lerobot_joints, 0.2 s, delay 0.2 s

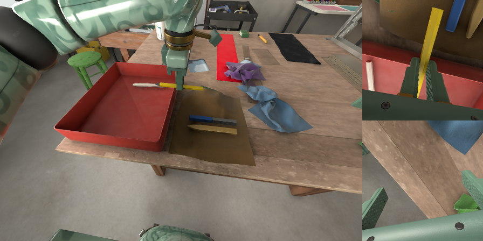R joints 125 73 -79 114 163 -146 32, 468 -372 158, -1 -1 -100, 94 -34 -1, 110. L joints 122 19 -85 89 137 -121 21, 581 60 125, 8 1 -100, -100 1 -8, 12. Torso joints 126. Base. Head 8 52. Camera 247 10 367, 61 9 -79, 14 -99 0
{"right_j1.pos": 125.2, "right_j2.pos": 73.4, "right_j3.pos": -79.0, "right_j4.pos": 113.6, "right_j5.pos": 163.0, "right_j6.pos": -145.6, "right_j7.pos": 31.7, "right_grip.pos": 100, "left_j1.pos": 122.0, "left_j2.pos": 19.2, "left_j3.pos": -85.2, "left_j4.pos": 88.6, "left_j5.pos": 137.3, "left_j6.pos": -120.6, "left_j7.pos": 20.8, "left_grip.pos": 11, "t1.pos": 126.4, "forward.pos": 0.0, "left.pos": 0.0, "turn_left.pos": 0.0, "pan.pos": 8.0, "tilt.pos": 51.9}

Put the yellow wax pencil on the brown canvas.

{"right_j1.pos": 125.1, "right_j2.pos": 73.4, "right_j3.pos": -78.9, "right_j4.pos": 113.6, "right_j5.pos": 162.9, "right_j6.pos": -145.5, "right_j7.pos": 31.7, "right_grip.pos": 100, "left_j1.pos": 122.3, "left_j2.pos": 9.3, "left_j3.pos": -87.2, "left_j4.pos": 87.2, "left_j5.pos": 138.5, "left_j6.pos": -116.8, "left_j7.pos": 27.2, "left_grip.pos": 7, "t1.pos": 126.4, "forward.pos": 0.1, "left.pos": 0.0, "turn_left.pos": 0.0, "pan.pos": 8.0, "tilt.pos": 51.9}
